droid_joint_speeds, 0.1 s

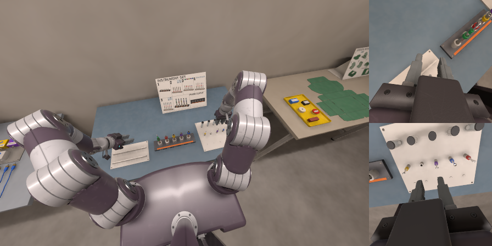R joints 27 32 37 84 2 27 -28, 417 -363 161, 0 1 -100, 0 -100 -1, 30. L joints 34 25 49 95 -96 -42 17, 421 248 179, 43 -52 -74, -76 -65 1, 34. Torso joints 856. Base. Camera 11 -16 890, 53 -12 -84, -23 -97 0

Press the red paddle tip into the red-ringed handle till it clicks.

[0.45, 0.52, -0.20, -0.52, -0.01, 0.21, -0.44, 0.68, 0.00, 0.00, 0.00, 0.00, 0.00, 0.00, 0.00, 0.64, 0.000, 0.000, 0.000, 0.00]
